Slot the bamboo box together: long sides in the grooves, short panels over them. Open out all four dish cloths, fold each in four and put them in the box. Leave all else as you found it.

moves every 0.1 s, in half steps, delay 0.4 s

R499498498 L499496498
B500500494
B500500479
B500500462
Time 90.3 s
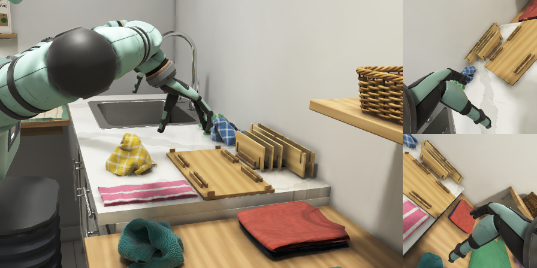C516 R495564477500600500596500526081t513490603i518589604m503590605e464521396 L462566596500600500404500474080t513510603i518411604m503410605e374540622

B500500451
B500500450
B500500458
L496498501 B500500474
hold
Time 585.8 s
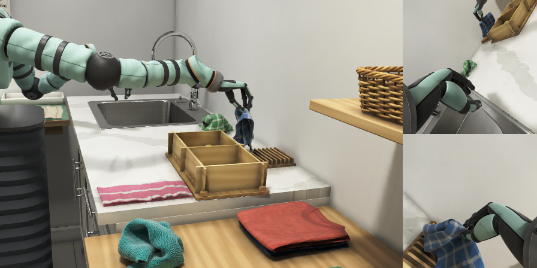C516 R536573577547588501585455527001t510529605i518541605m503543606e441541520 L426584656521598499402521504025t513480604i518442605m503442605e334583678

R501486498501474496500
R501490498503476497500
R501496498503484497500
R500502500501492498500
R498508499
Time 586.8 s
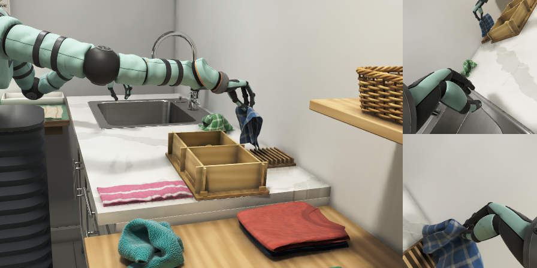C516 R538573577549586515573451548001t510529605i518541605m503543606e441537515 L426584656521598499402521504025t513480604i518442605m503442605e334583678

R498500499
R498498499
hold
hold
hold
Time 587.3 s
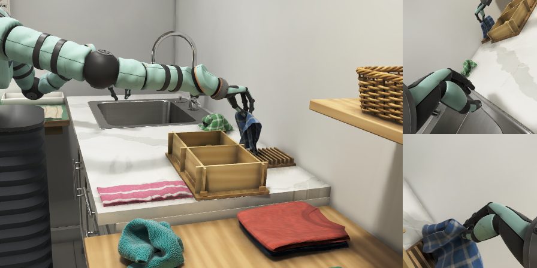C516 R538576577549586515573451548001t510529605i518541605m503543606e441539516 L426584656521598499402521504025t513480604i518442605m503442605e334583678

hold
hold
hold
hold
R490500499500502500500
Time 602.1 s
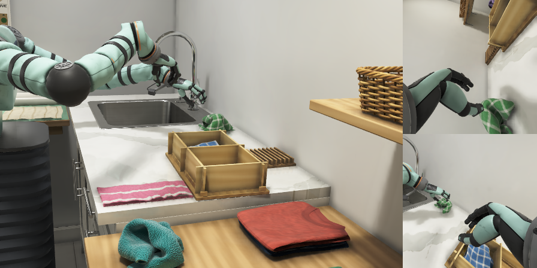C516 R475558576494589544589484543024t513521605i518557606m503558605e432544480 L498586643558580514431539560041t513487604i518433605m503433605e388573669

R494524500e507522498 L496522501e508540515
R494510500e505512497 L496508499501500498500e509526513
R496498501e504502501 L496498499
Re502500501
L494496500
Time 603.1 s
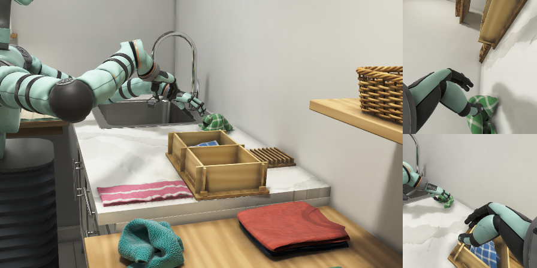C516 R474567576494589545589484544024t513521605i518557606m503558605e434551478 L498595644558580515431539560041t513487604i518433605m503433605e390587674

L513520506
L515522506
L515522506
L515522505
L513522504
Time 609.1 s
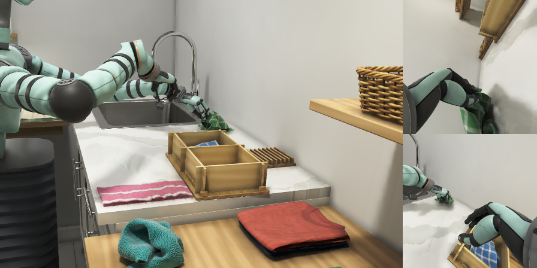C516 R474568576494589545589485544024t513521605i518557606m503558605e434551478 L505596646555583512429538559000t513470606i520459605m504457607e395580672

L484450499495498509500
L484448497494498507500
L482450497493496508500
L478452496493496508500
L475454493493498510500
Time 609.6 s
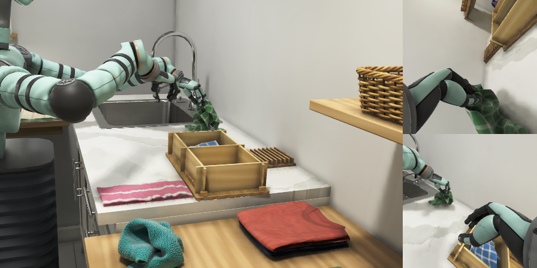C516 R474568576494589545589485544024t513521605i518557606m503558605e434551478 L501583645548587509425535556000t513470606i520459605m504457607e396574675

L468456488492498512500
L463458485490496512500
L461458482490496512500
L461460482490496514500
L461460482490496514500
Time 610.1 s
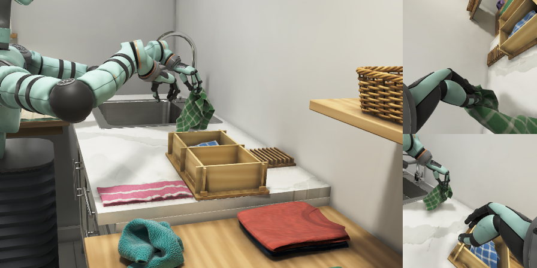C516 R474568576494589545589485544024t513521605i518557606m503558605e434551478 L495570643540592505420532551000t513470606i520459605m504457607e397567677

L463460483490496512500
L461460482490496514500
L463460483490496514500
L469468487491498510500
L478476491494498507500
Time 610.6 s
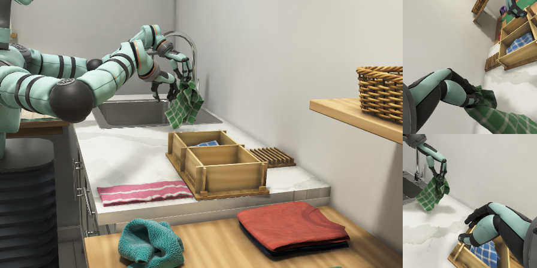C516 R474568576494589545589485544024t513521605i518557606m503558605e434551478 L485560638528596498415526545000t513470606i520459605m504457607e397560679

L487486496
L494494500499500502500
hold
hold
hold
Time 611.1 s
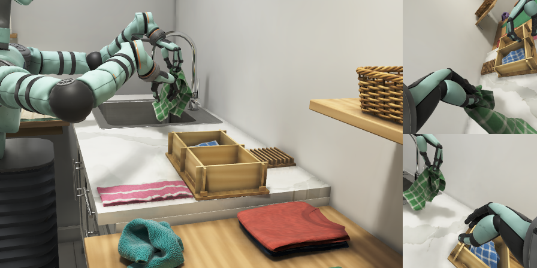C516 R474568576494589545589485544024t513521605i518557606m503558605e434551478 L477552634519598491411521541000t513470606i520459605m504457607e397555681

hold
hold
hold
R496486499501500498500e498490499 L496486499e496486499
R494472498e494472500 L494470498e492464500
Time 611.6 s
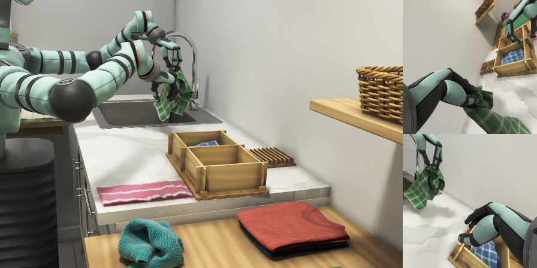C516 R474568576494589545589485544024t513521605i518557606m503558605e434551478 L477552635519598491411521541000t513470606i520459605m504457607e397555681

R494458500e493460502 L494456500501500498500e488448499
R494448500e494454505 L494450500e487442496
R496444501e496452505 L496444501e490440493
R498456501e496462505 L498456501e492452491
R499460502e496464505 L499462502e492456491
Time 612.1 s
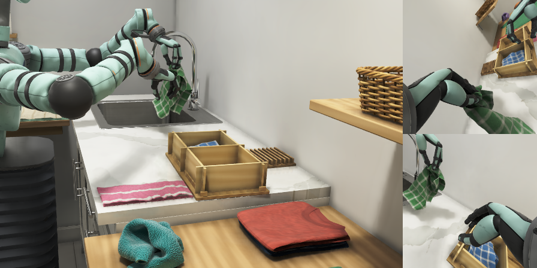C516 R474564576494589545589484543024t513521605i518557606m503558605e432545477 L477548634519598491411521541000t513470606i520459605m504457607e395547681

R499460502e495460503 L499460502e492454491
R498458501e495460503 L498458501e492454491
R498454501e497458503 L496456501e494452492
R498460501e497462503 L496460501e494458492
R498462501e497462503 L498462501e497458491
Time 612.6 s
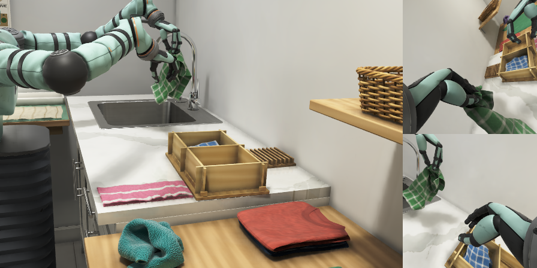C516 R474550576494589545589484544024t513521605i518557606m503558605e431533478 L477535634519598492411521541000t513470606i520459605m504457607e392532679

R499462502e497460503 L499464502e496458493
R499474502e497468503 L499474502e495466494
Re499484502 Le497484497
hold
hold
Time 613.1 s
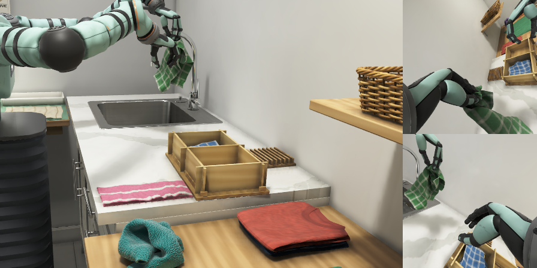C516 R474539576494589545589484544024t513521605i518557606m503558605e429521479 L477524634519598492411521541000t513470606i520459605m504457607e390519678

hold
hold
hold
hold
L496496501
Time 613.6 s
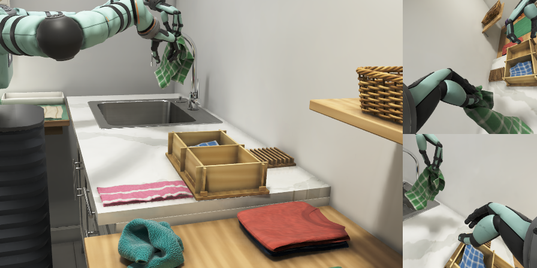C516 R474538576494589545589484544024t513521605i518557606m503558605e429518479 L477522634519598491411521541000t513470606i520459605m504457607e390518677

hold
hold
hold
hold
hold
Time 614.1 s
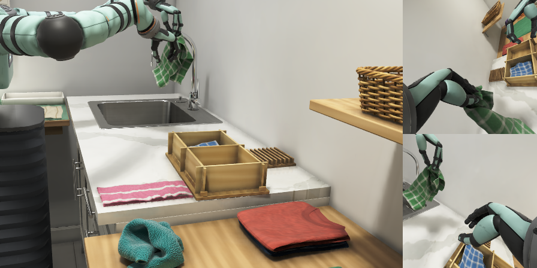C516 R474538576494589545589484543024t513521605i518557606m503558605e429518478 L477522634519598492411521541000t513470606i520459605m504457607e390517677

hold
hold
hold
hold
hold
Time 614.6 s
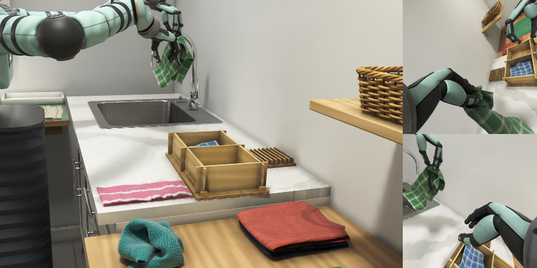C516 R474538576494589545589484544024t513521605i518557606m503558605e429518478 L477522634519598492411521541000t513470606i520459605m504457607e390517677

hold
hold
hold
hold
R498502501505500504500 L494498498
R498508501510500507500 L491498495
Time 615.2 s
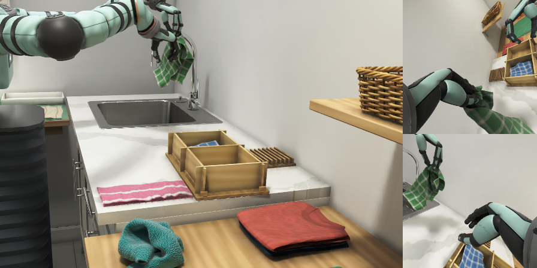C516 R474538576494589545589484544024t513521605i518557606m503558605e429518478 L477522634519598492411521541000t513470606i520459605m504457607e390517677

R499516504516498511500 L487500494499500502500
R498522506519498514500 L486502492
R498524506521498514500 L484502489
R499526504521498514500 L484502489
R498526506521498514500 L484502489
R498526508521498514500 L484502491
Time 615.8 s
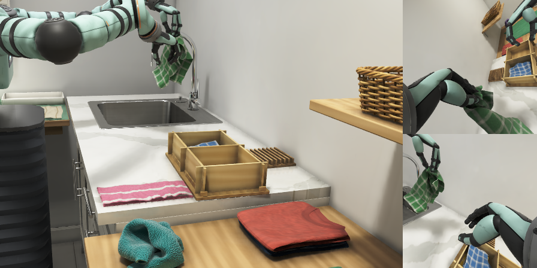C516 R474541577488584553589486543024t513521605i518557606m503558605e428523477 L475523633519598491411520541000t513470606i520459605m504457607e389518678

R498526506523498515500 L484502491
R498526506521498514500 L486502490
R500526506521498514500 L486502490
R498526508521498514500 L484502491
R498526508521498514500 L484504491
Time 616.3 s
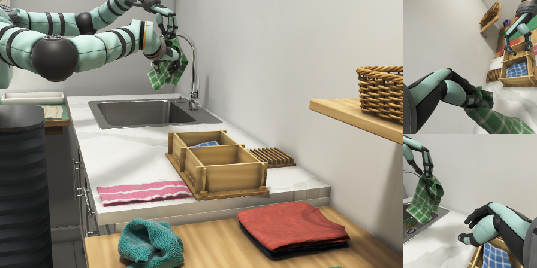C516 R475548579476569568590490542024t513521605i518557606m503558605e426532476 L472524630519598491411520541000t513470606i520459605m504457607e388519680

R498526508521496514500 L484502491
R498526508521496514500 L484502491
R498526508521498513500 L484502489
R498526508521498513500 L484502489
R498526508521498514500 L486502490
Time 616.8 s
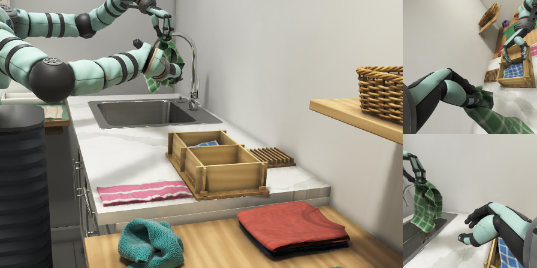C516 R475556581466550580590494543024t513521605i518557606m503558605e423545478 L469526627519598491411520541000t513470606i520459605m504457607e387520681

R498526508523498515500 L486502490
R497528510521498514500 L484502491
R497528510521498514500 L484502491498500499500
R496526507521498514500 L486502492
R496520507517498511500 L488502492
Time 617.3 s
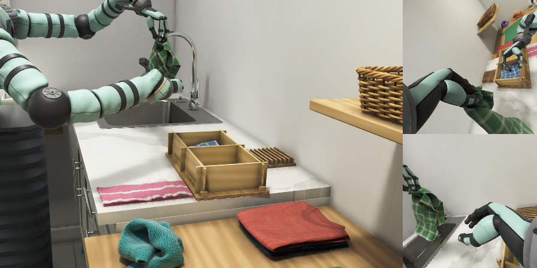C516 R475563583458527587590497544024t513521605i518557606m503558605e419562485 L465527624519598491411520541000t513470606i520459605m504457607e386521682

R498512506512500508500 L489500495
R497506503
L496498499
hold
hold
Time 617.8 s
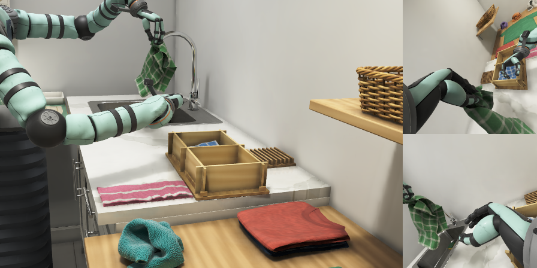C516 R475570585454505589589499546024t513521605i518557606m503558605e414573493 L462529622519598491411521541000t513470606i520459605m504457607e386522683

hold
hold
R495496509500496500500t500499500i500501500 L498496501500502500500
R490498520500494500500 L498496499500506500500
R485500529500492500500 L500496500500508500500
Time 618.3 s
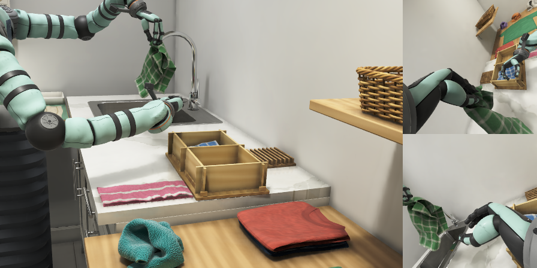C516 R475571585455503589589500545024t513521605i518557606m503558605e414573493 L462529621519598491411521541000t513470606i520459605m504457607e386522682

R483502537500492500500 L501496502500510500500
R484502541500490500500 L500498500500510500500
R482500541500490500500 L500498500501510498500
R482500541498490499500 L500496500501510498500
R482502541498490499500 L500496500500510500500
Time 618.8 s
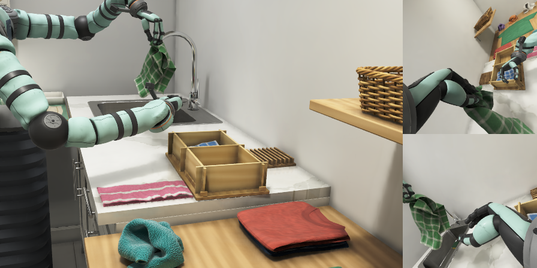C516 R473571590450503587587500550025t513521605i518558606m503558605e415574497 L462529621518598490413521545000t513470606i520459605m504457607e386522682

R482502541500490500500 L500498500500510500500
R482500539500490500500 L500498500498510499500
R482500539500490500500 L500496500498510499500
R482502541500490500500 L500496500500510500500
R482500541500490500500 L502498499500510500500
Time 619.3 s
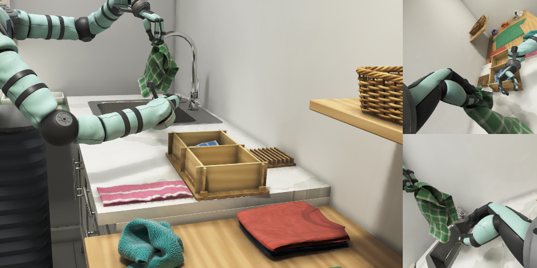C516 R468573601442503581581500558025t513521605i518558606m503558605e419574506 L463529621517598488418521553000t513470606i520459605m504457607e387523681

R482500539498490499500 L501498498500510500500
R485500531498492499500 L500496500500508500500
R487500521500496500500 L498496499500506500500
R493498510501498498500
hold
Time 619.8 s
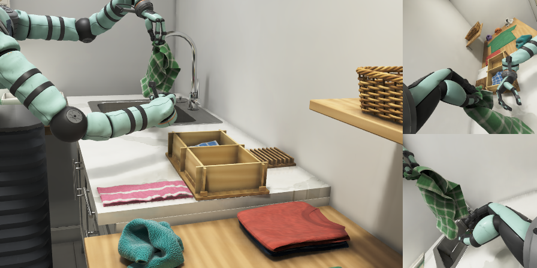C516 R464574612434503575575500566025t513521605i518558606m503558605e421573515 L464529621516598486424521561000t513470606i520459605m504457607e388524680

hold
hold
hold
hold
R499496498
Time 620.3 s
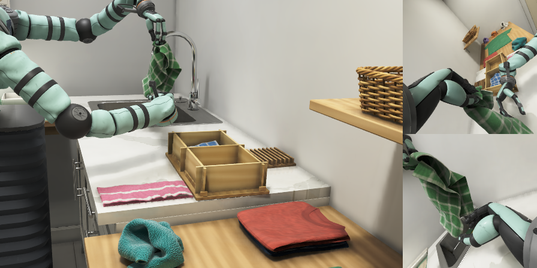C516 R462574616432504573573500568025t513521605i518558606m503558605e422573518 L465529621515598486426521564000t513470606i520459605m504457607e388524679

hold
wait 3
R494496505
R489496507500498500500
R485496510
R481494515500498500500
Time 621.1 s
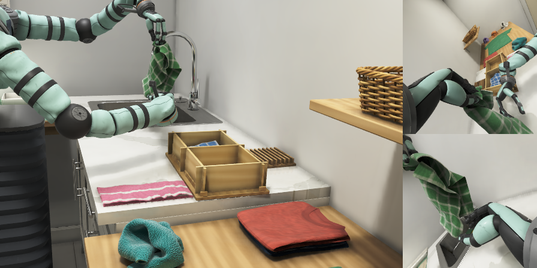C516 R463574616432504573573500568025t513521605i518558606m503558605e422573518 L465529621515598486426521564000t513470606i520459605m504457607e388524679

R478494517500496500500
R479496515
R485496510500498500500
R489496507
R493496504
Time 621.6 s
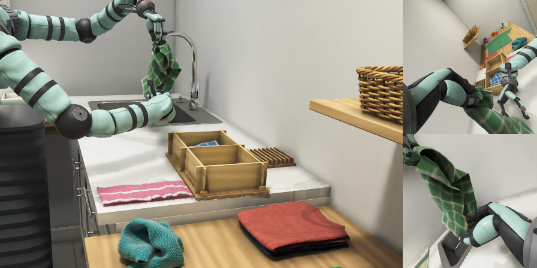C516 R459574620430503571571500570025t513521605i518558606m503558605e421574519 L465529621515598486426521564000t513470606i520459605m504457607e388524679

hold
hold
Rt500504500i500496500m500497500
Rt500506500i500494500m500495500
Ri500494500m500495500
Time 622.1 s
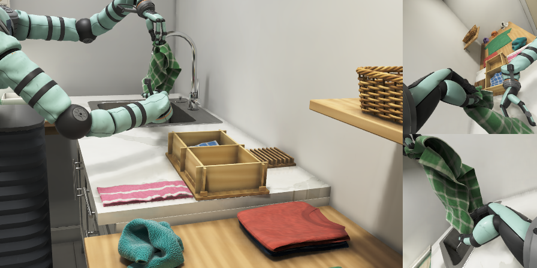C516 R457574621429503571571500571025t513521605i518558606m503558605e421574520 L465529621515598486426521564000t513470606i520459605m504457607e388524679

Rt500505500i500494500m500495500
Rt500505500i500494500m500495500
Rt500505500i500494500m500495500
Rt500505500i500493500m500495500
Rt500505500i500493499m500495500
Rt500505500i500492498m500495500
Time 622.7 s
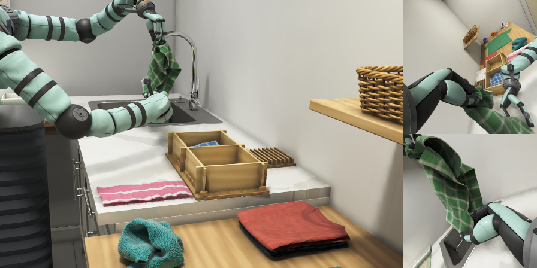C516 R457574621429503571571500571010t513528605i518550606m503551605e421574520 L465529621515598486426521564000t513470606i520459605m504457607e388524679

Rt500506500m500495500
Rt500507499m500494499
Rt500505499m500494499
Rt501509497m500498498
Rt501514496i498492497m500497498
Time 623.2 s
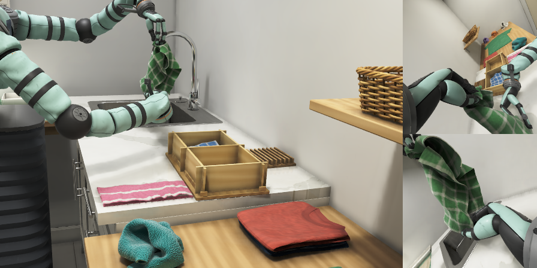C516 R457574621429503571571500571000t513532606i519543606m503544606e421574520 L465529621515598486426521564000t513470606i520459605m504457607e388524679

Rt501516495i498491496m501496497
Rt501515495m501496498
hold
hold
hold
hold
